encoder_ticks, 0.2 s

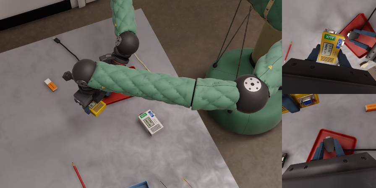R joints 80 32 -91 99 44 -58 60, 912 -6 879, 64 24 -73, 34 -94 0, 32. L joints 91 20 -91 64 91 -90 -26, 992 75 962, 0 0 -100, -94 -34 0, 54. Torso joints 622. Camera 1178 743 2213, -25 -43 -87, -86 50 0
2962,2414,1008,3175,2546,1389,2728,32,3088,2275,1009,2772,3083,1029,1748,54,622

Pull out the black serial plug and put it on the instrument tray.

2957,2413,1008,3173,2541,1392,2729,48,3088,2275,1009,2771,3083,1029,1748,44,622
